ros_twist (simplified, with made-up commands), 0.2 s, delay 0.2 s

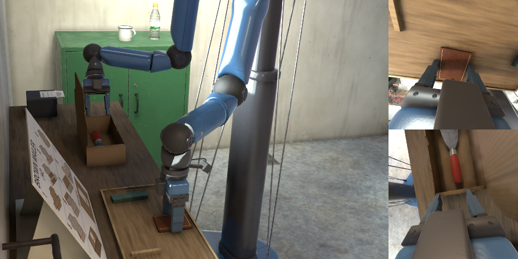R 414 -215 73, 9 50 -86, 99 -17 0, 60. L 438 472 25, 0 0 -100, -17 -98 0, 69. Base. Camera 943 1462 708, -45 -81 -37, -88 47 6

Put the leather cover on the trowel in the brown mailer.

right_twist: {linear: {x: 0.000, y: 0.000, z: 0.000}, angular: {x: 0.00, y: 0.00, z: 0.00}}
right_gripper: {position: 0.060}
left_twist: {linear: {x: 0.000, y: 0.000, z: 0.052}, angular: {x: 0.00, y: 0.00, z: 0.00}}
left_gripper: {position: 0.059}
cmd_vel: {linear: {x: 0.000, y: 0.000}, angular: {z: 0.00}}
